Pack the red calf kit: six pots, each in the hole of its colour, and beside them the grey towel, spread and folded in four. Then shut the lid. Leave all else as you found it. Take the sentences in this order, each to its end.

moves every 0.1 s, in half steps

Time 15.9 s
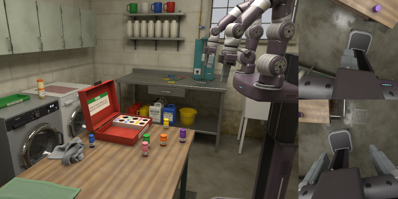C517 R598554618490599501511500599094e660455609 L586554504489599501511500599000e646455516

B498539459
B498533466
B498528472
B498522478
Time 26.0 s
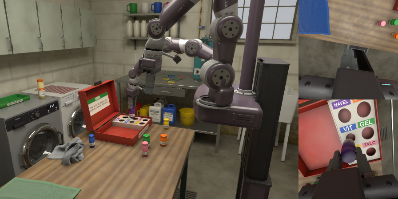C517 R470620592491599505541499591035e520515569 L499554449490599503532500595000e558455448

B538491501
B530493501
B519496501
hold
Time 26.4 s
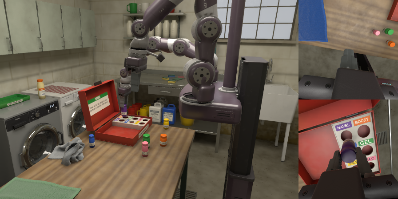C517 R455621600491600504541500591035e508514576 L484554458490599503532500595000e547455455

hold
hold
hold
hold
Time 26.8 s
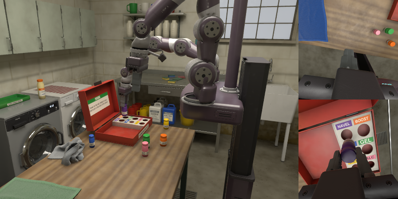C517 R457620599491599505541499591035e508514576 L486553456489599503532500595000e546455455

hold
hold
hold
hold
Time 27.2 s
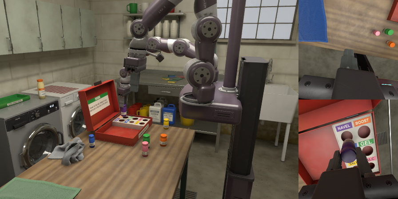C517 R455621600491600505541499591035e508515576 L484554457490599503532500595000e546455455

hold
R488504502
R472512504
R478520504500500502500
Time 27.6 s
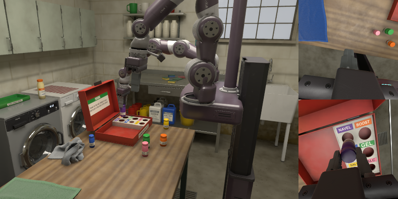C517 R453622600491600504541499591035e507519576 L485554457490599503532500595000e546455455

R490522502
R500512500
hold
R504496498
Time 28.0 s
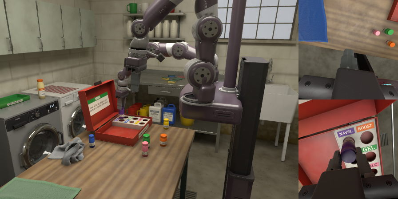C517 R451625601490599505541500591035e506522576 L485554457490599503532500595000e546455455

hold
hold
hold
R500512500
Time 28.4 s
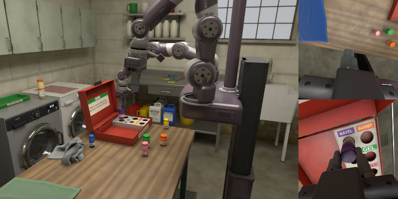C517 R451625601490599505541500591035e506522576 L485554457490599503532500595000e546455455

R500526500
R502532500
R500534500
R502536500
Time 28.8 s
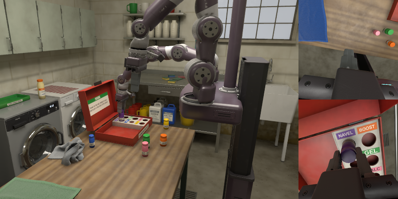C517 R451633601491599504541500591035e505529577 L485554457490599503532500595000e546455455

R502532498
R502518498
hold
hold
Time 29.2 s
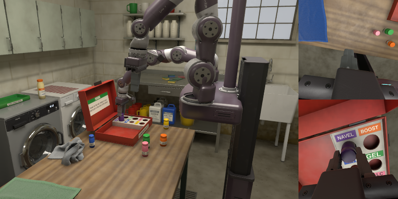C517 R451637601490599505541500591035e505533577 L485554457490599503532500595000e546455455

hold
R502498500
R502498500500500500510
hold
hold
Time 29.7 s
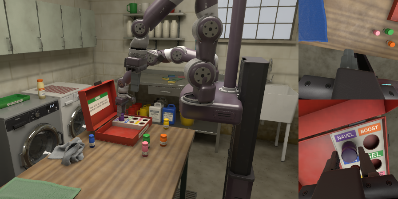C517 R451637601490599505541500591045e505533577 L485554457490599503532500595000e546455455

hold
R502482498
R502456498
R512440490500496500500
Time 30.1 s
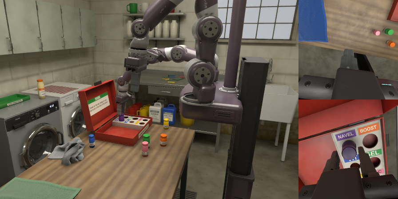C517 R451633601490599505541500591045e505529577 L485554457490599503532500595000e546455455

R530440474500490500500
R546458456500480498500
R560482440502472498500
R567500431502468498500
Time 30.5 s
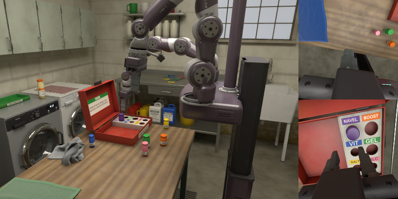C517 R460624592489599504527499596045e508512573 L485554457490599503532500595000e546455455

R571506429502468496500
R571506429502466496500
R571506429500466498500
R573506427500466498500
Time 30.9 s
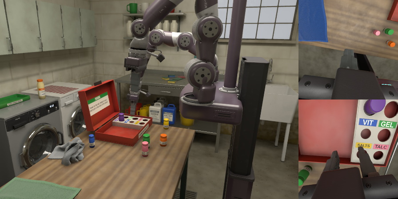C517 R475625577490599503502497600045e511504566 L485554457490599503532500595000e546455455

R571506429500466498500
R571506429500468496500
R571506429502468496500e498486462 Le500500502
R571506429502466498500e496490460
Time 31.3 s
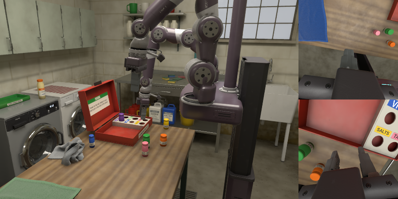C517 R491626562491600502477496597045e512500558 L485554457490599503532500595000e546455455

R571506427500466498500e498494454 Le498498500
R571506425500468498500e502498448
R571506429500468500500e504502446
R571504429498466500500e504506442
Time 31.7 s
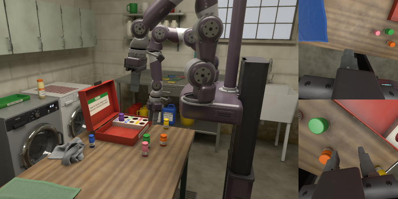C517 R507628546491600501453495588045e513500546 L485554457490599503532500595000e546455455

R567504433498468500500e506508438
R558506444496474498500e506510450
R542504458490480498500e504510476
R528502476488486498500e500506496
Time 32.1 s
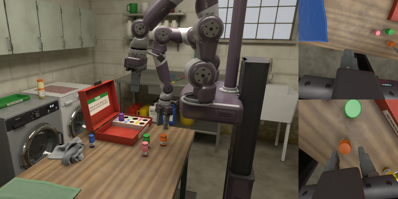C517 R519628534492600496436497577045e514501535 L485554457490599503532500595000e546455455

R512500490e498502504
Re498502504
hold
hold
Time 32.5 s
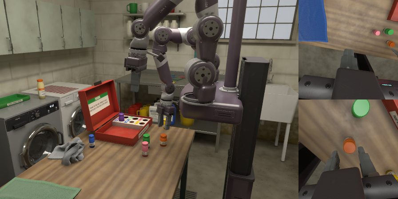C517 R521628533492599493434500575045e514502535 L485554457490599503532500595000e546455455

R502520504500500500508
R502542506
R502548506
R502544504
